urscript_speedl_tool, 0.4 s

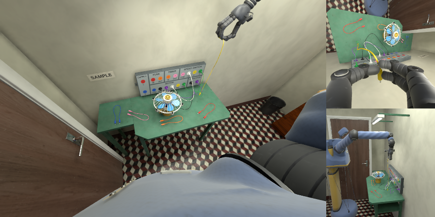R 379 294 802, -48 87 -6, -86 -48 -17, 0, tips 0 -14 159, 15 3 160, -15 13 161. Base. Head -12 53. Camera 854, 0 80 60, 100 0 0

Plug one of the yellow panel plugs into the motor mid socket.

speedl(in_tool([0.002, -0.029, 0.052, 0.00, 0.00, 0.00]), a=5)
rq_move(255)
set_thumb([0.000, -0.004, 0.003])
set_index([0.000, 0.004, 0.003])
set_middle([0.000, 0.004, 0.001])
set_base([0.000, 0.000, 0.000])
set_head([0.00, 0.00])
